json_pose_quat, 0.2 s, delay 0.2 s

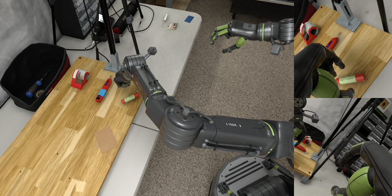R 450 169 1065, 38 41 -83, 60 57 56, 44, tips 15 17 124, 24 76 125, 6 76 125, -10 40 66, -21 39 60. L 543 498 901, -10 -16 -98, -92 -37 15, 28, tips 15 -17 124, 15 -76 125, 7 -44 74, -10 -40 66, -22 -39 59. Camera -65 676 1658, 56 -22 -80, -41 -91 -4
{"right": {"position": [0.450, 0.169, 1.065], "rotation": [0.102, 0.371, 0.881, 0.276], "gripper": 0.044, "thumb": [0.015, 0.017, 0.124], "index": [0.024, 0.076, 0.125], "middle": [0.006, 0.076, 0.125], "ring": [-0.010, 0.040, 0.066], "little": [-0.021, 0.039, 0.060]}, "left": {"position": [0.543, 0.498, 0.901], "rotation": [0.095, 0.826, -0.555, 0.006], "gripper": 0.028, "thumb": [0.015, -0.017, 0.124], "index": [0.015, -0.076, 0.125], "middle": [0.007, -0.044, 0.074], "ring": [-0.010, -0.040, 0.066], "little": [-0.022, -0.039, 0.059]}}

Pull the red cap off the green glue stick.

{"left": {"position": [0.537, 0.515, 0.886], "rotation": [0.023, 0.762, -0.648, 0.004], "index": [0.015, -0.077, 0.126], "little": [-0.021, -0.039, 0.059]}}
